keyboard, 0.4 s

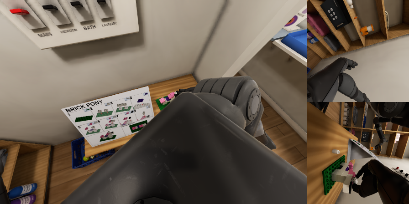R 166 595 379, -64 53 55, -71 -14 -69, 8, tips 15 30 124, 15 63 125, 6 44 74, -10 40 66, -22 39 60. L -634 309 79, -52 -14 84, 81 -40 44, 96, tips 15 12 123, 21 -106 124, 4 -106 125, -13 -107 122, -28 -104 102. Base. Head -44 62. Camera 1438, 0 88 47, 100 0 0

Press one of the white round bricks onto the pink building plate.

R> s1 x8 thumb 0 4 0 index 1 -5 0
